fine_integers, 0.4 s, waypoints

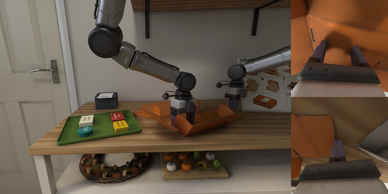R 385 -201 30, 0 1 -100, 57 -82 -1, 0. L 248 85 15, 0 0 -100, 47 -88 0, 70. Base. Camera -381 241 288, 97 0 -25, -1 -100 -3
38505,-20086,2973,-29888,-9364,-7,0,24801,8532,1479,-30495,-7544,13,6952,0,0,0

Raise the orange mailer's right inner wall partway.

38669,-20029,1080,-29918,-9432,-46,0,24785,8548,621,-30492,-7543,-4,6958,7,-6,-1
